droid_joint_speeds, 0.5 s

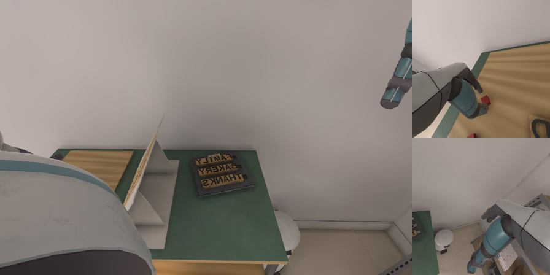R joints 118 20 -64 111 70 -113 81, 597 76 1374, 0 0 -100, 100 0 0, 119, tips 21 -14 152, 30 130 154, 6 130 155. L joints 61 126 -115 111 16 -32 143, 11 866 872, 0 3 -100, 4 -100 -3, 18, tips 21 -31 153, 23 -85 155, 8 -54 93. Torso joints 508. Base. Camera 154 65 1493, 53 60 -60, 75 -66 0

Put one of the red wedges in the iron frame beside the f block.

[0.00, 0.00, 0.00, 0.00, 0.00, 0.00, 0.00, 0.00, 0.000, 0.000, 0.000, 0.000, 0.000, 0.000, 0.000, 0.000, 0.000, 0.06, -0.05, -0.07, -0.03, -0.04, -0.03, 0.03, 0.94, 0.000, -0.015, 0.000, 0.002, 0.014, -0.002, 0.000, 0.000, 0.000, 0.000, 0.000, 0.000, 0.000]
